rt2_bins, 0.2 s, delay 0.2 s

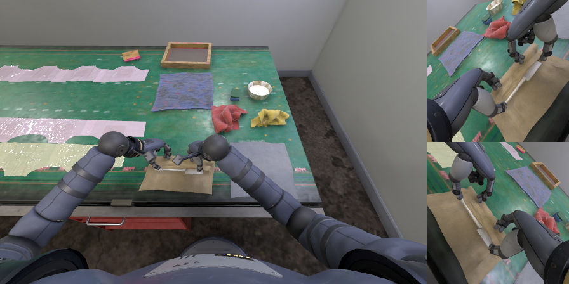R 437 67 907, -15 7 -99, 90 43 -11, 38, tips 15 20 124, 23 74 125, 6 73 125, -10 40 66, -21 39 59. L 447 198 909, -15 -8 -98, -90 43 10, 38, tips 15 -20 124, 23 -73 125, 6 -74 125, -10 -40 66, -22 -39 60. Base. Head 0 55. Camera 123 0 1503, 57 0 -82, 0 -100 0

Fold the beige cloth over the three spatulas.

0 128 128 122 128 128 128 153 128 128 128 128 128 128 128 128 128 128 128 128 128 128 128 128 128 122 128 129 128 153 128 128 128 128 128 128 128 128 128 128 128 128 128 128 128 128 128 128 128 128
